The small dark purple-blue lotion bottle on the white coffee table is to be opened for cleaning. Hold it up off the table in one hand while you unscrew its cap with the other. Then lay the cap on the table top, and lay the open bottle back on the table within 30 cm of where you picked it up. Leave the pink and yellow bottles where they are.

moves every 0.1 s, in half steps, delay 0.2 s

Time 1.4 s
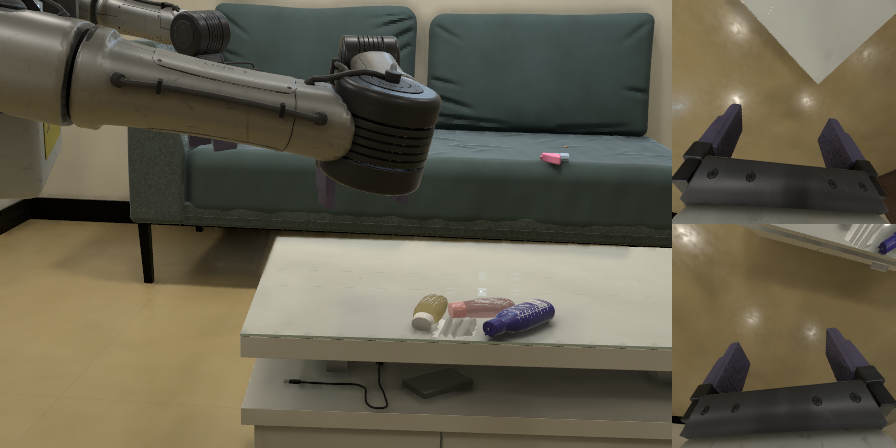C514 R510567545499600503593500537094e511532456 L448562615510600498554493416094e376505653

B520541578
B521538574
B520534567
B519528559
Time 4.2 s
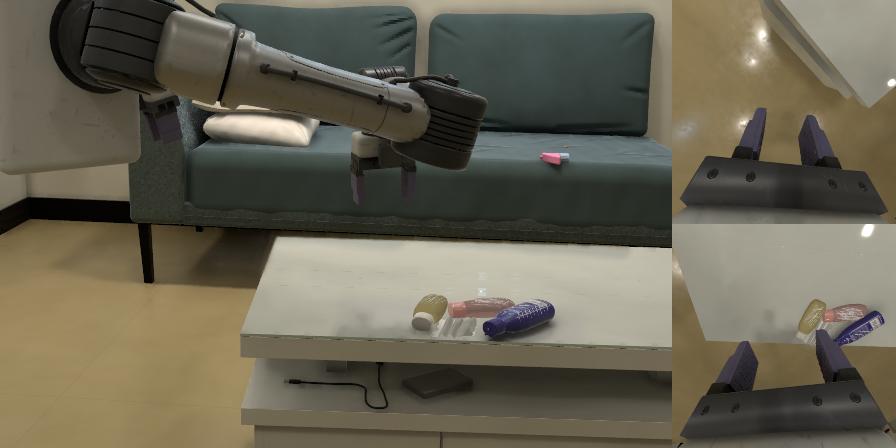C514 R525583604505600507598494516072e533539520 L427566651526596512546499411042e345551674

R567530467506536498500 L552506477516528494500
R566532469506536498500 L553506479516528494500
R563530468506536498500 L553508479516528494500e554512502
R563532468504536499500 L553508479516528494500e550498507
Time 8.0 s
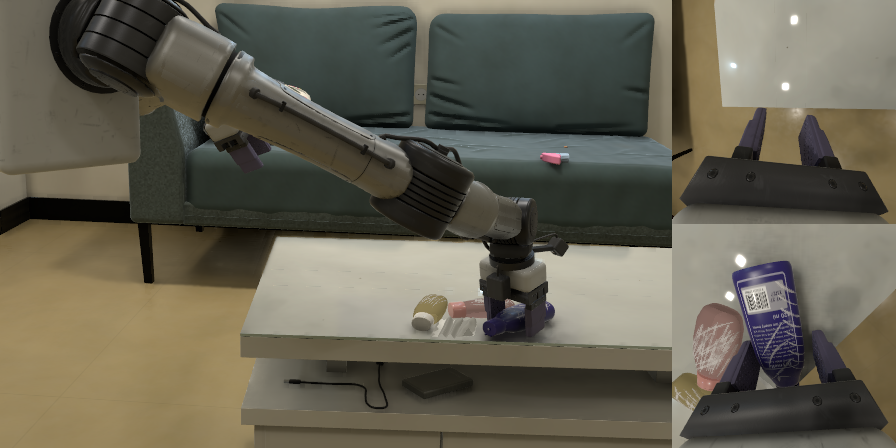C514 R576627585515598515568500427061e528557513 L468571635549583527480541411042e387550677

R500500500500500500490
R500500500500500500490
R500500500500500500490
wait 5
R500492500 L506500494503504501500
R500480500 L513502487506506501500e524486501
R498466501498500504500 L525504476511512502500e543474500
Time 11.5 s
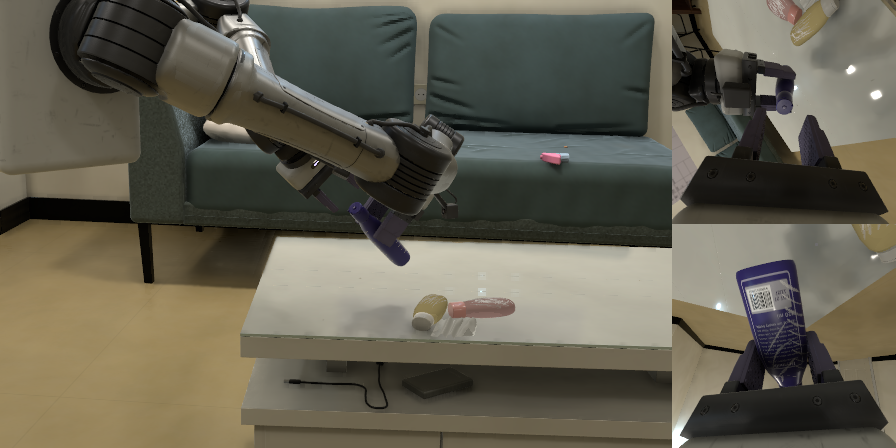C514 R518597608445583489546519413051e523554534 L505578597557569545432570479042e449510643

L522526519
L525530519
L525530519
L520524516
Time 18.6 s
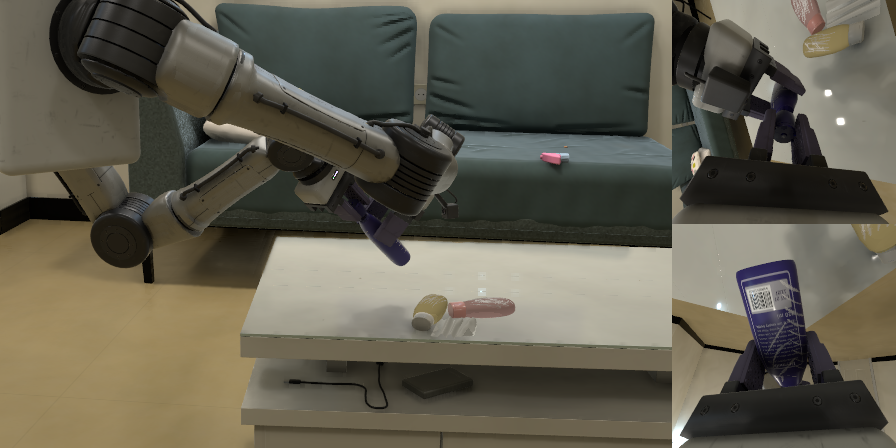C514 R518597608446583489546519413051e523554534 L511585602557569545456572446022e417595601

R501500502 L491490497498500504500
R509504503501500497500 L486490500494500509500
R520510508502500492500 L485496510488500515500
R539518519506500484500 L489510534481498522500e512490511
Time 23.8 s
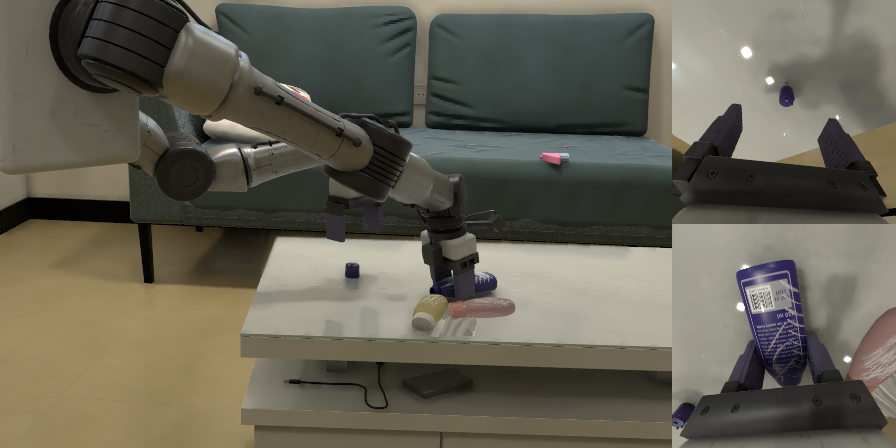C514 R556627626518598511554500416051e512554553 L511609654500600500433500426094e435573627

hold
hold
hold
hold
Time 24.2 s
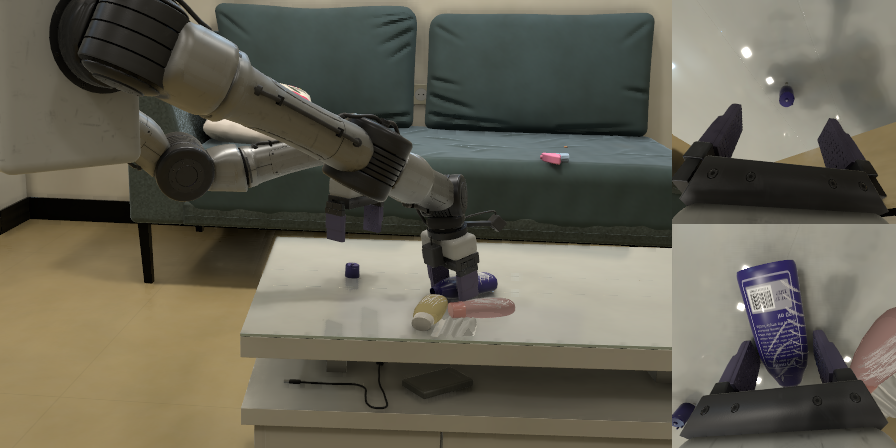C514 R556627626518598511554500416070e512554553 L511609653500600500433500426094e435573627

R500494500
R497486499
R495470496
R491452494
R492438491500500500524 L502500499
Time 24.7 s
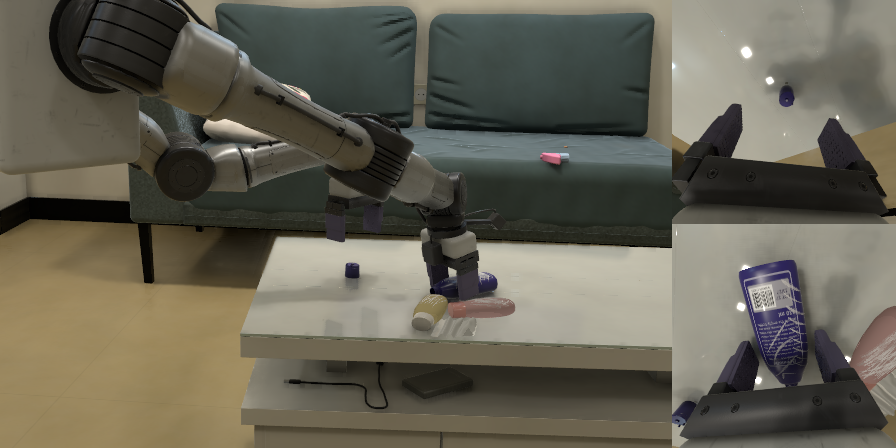C514 R556626626518598511554500416070e513554552 L511609654500600500433500426094e435573627

R490436492
R490444492
R492458496
R494478499
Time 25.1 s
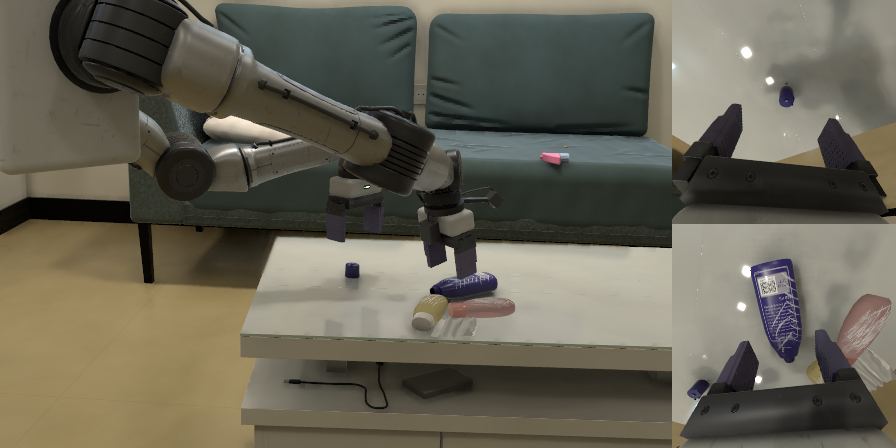C514 R554613624518598511554500416080e522549543 L512609653500600500433500426094e435573627

R497492499
hold
hold
hold
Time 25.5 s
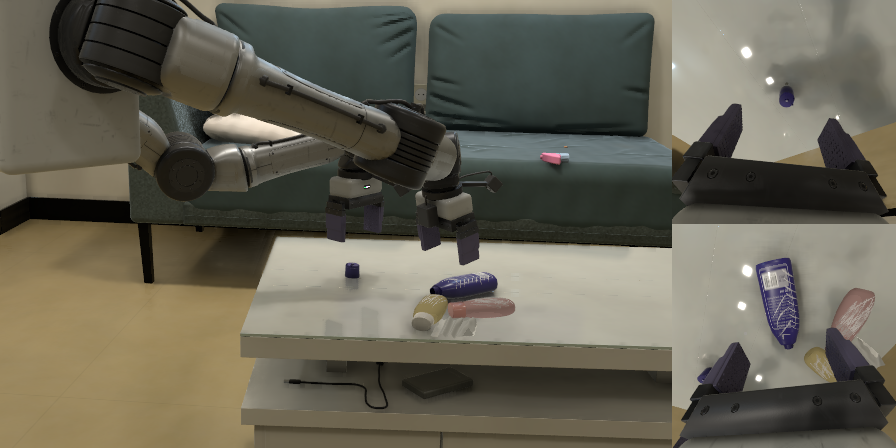C514 R553609624518598511554500416094e523548541 L512609653500600500433500426094e435573627

hold
hold
hold
hold
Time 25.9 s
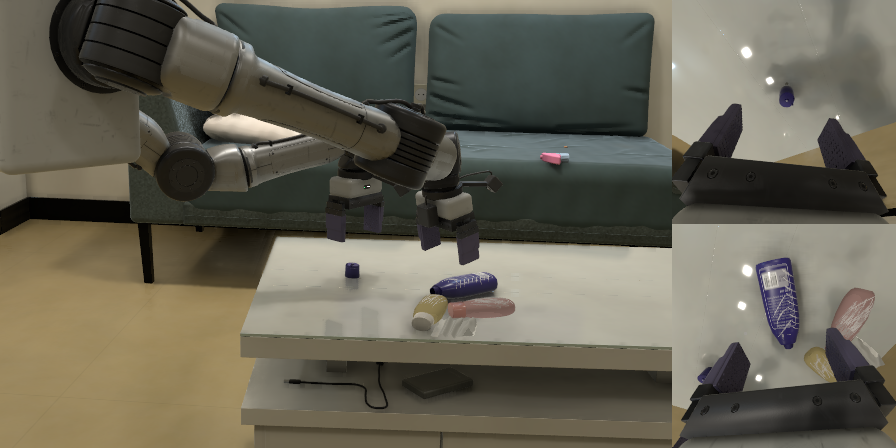C514 R553609624518598511554500416094e523548542 L512609653500600500433500426094e435573627

hold
hold
hold
hold
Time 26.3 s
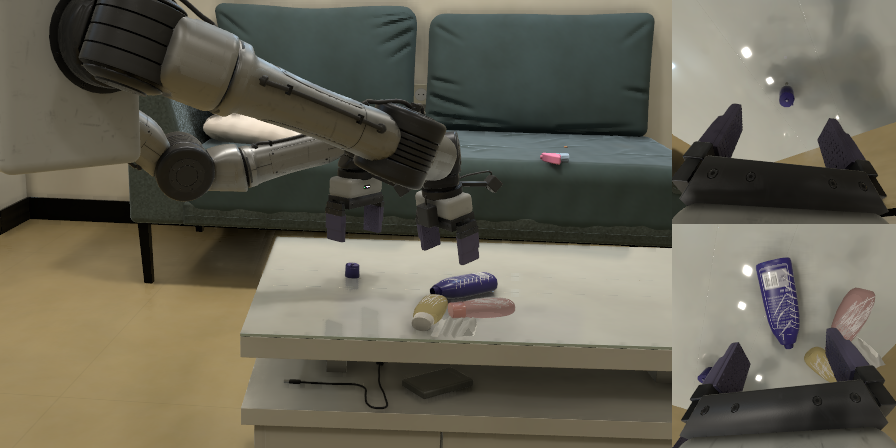C514 R553609624518598511554500416094e523548542 L512609653500600500433500426094e435573627

done
